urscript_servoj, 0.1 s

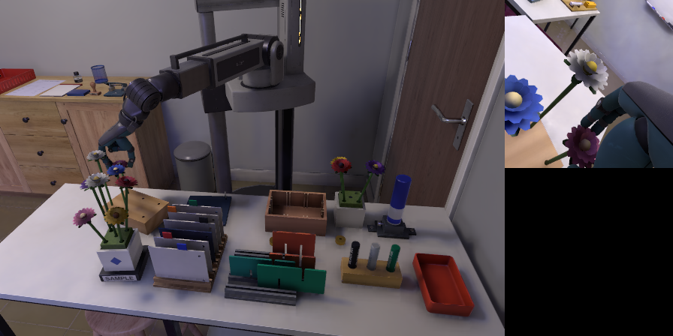R joints 45 91 110 -32 -72 62, 461 -526 151, 0 0 -100, -21 -98 0, 45, tips 15 17 122, 24 77 123, 6 77 123, -8 32 78, -18 32 70. Torso joints 640. Base. Camera 1370 -302 653, -83 16 -53, 21 98 -4
servoj([0.7772, 1.5910, 0.110, -0.5630, -1.2613, 1.0897])
rq_move(133)
set_thumb([0.015, 0.017, 0.122])
set_index([0.024, 0.077, 0.123])
set_middle([0.006, 0.077, 0.123])
set_ring([-0.008, 0.032, 0.078])
set_little([-0.018, 0.032, 0.070])
set_torso([0.640])
set_base([0.000, 0.000, 0.0000])

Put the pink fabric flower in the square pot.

rq_move(138)
set_thumb([0.015, 0.016, 0.122])
set_index([0.024, 0.074, 0.123])
set_middle([0.006, 0.073, 0.123])
set_ring([-0.009, 0.031, 0.078])
set_little([-0.018, 0.033, 0.071])
